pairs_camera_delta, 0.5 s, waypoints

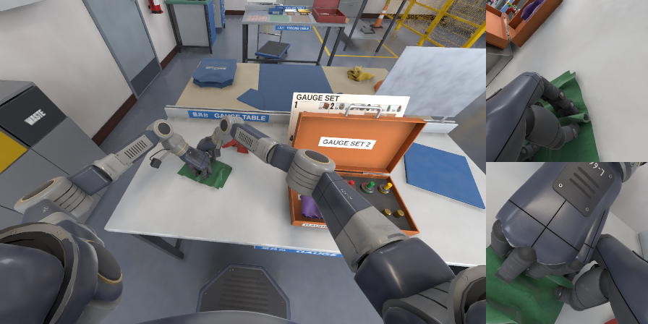R -152 -8 753, 0 61 79, -97 -19 14, 11, tips 15 30 125, 24 55 126, 6 57 125, -10 40 66, -21 39 59. L -170 57 703, 0 61 79, -97 -18 15, 9, tips 15 -31 125, 24 -53 126, 6 -57 125, -10 -40 66, -22 -39 60. Base. Head 5 52. Camera 606, 0 -61 -79

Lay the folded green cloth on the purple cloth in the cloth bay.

R: position x=+1 y=+3 z=+4 rotation rx=-0.1 ry=+0.2 rz=-0.1 grip=-11 thumb thumb_x=+0 thumb_y=+6 thumb_z=-1 index index_x=+0 index_y=-8 index_z=-2 middle middle_x=+0 middle_y=-8 middle_z=-1 little little_x=+0 little_y=+0 little_z=+0 | L: position x=-1 y=+3 z=+4 rotation rx=-0.1 ry=-0.1 rz=+0.1 grip=-9 thumb thumb_x=+0 thumb_y=-4 thumb_z=+0 index index_x=+0 index_y=+6 index_z=-1 middle middle_x=+0 middle_y=+10 middle_z=+0 ring ring_x=+0 ring_y=+0 ring_z=-1 little little_x=+0 little_y=+0 little_z=+0 | base forward=+0 left=+0 turn_left=+0.0
